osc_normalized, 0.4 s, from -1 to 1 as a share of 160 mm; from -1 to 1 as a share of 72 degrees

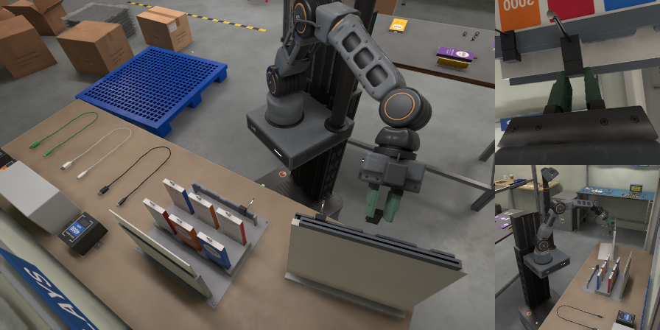R 280 567 329, 57 44 -69, -62 78 -1, 21. Base. Camera 596 670 786, -29 -57 -77, -84 53 -7

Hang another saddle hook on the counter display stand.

[0.070, 0.050, -0.019, 0.010, 0.000, -0.006, 0.68, 0.000, 0.000, 0.000]
